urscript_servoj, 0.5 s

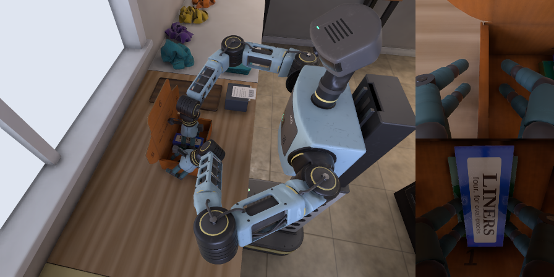R joints 91 19 -100 91 -90 80 -16, 469 -24 36, 2 0 -100, -4 -100 0, 48, tips 19 -32 130, 19 33 131, -19 33 131, -19 -32 131. L joints 96 41 -117 124 -147 69 10, 507 113 44, 70 -3 -72, -4 -100 0, 40, tips 18 28 131, 19 -28 131, -19 -28 131, -19 28 131. Torso joints 680. Base. Camera 293 508 846, 11 -56 -82, -98 -18 -1
servoj([1.5917, 0.3302, -1.7487, 1.5799, -1.5767, 1.3944, -0.2787]) # right
rq_move(144) # right
set_thumb([0.019, -0.032, 0.130]) # right
set_index([0.019, 0.033, 0.131]) # right
set_middle([-0.019, 0.033, 0.131]) # right
set_ring([-0.019, -0.032, 0.131]) # right
servoj([1.6730, 0.7143, -2.0354, 2.1719, -2.5683, 1.2128, 0.1696]) # left
rq_move(165) # left
set_thumb([0.018, 0.028, 0.131]) # left
set_index([0.019, -0.028, 0.131]) # left
set_middle([-0.019, -0.028, 0.131]) # left
set_ring([-0.019, 0.028, 0.131]) # left
set_torso([0.680])
set_base([0.000, 0.000, 0.0000])

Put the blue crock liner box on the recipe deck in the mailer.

servoj([1.5854, 0.3338, -1.7506, 1.5743, -1.5772, 1.3892, -0.2860]) # right
rq_move(145) # right
set_thumb([0.019, -0.034, 0.130]) # right
set_ring([-0.019, -0.034, 0.131]) # right
rq_move(164) # left
set_thumb([0.018, 0.028, 0.130]) # left
set_ring([-0.019, 0.029, 0.131]) # left
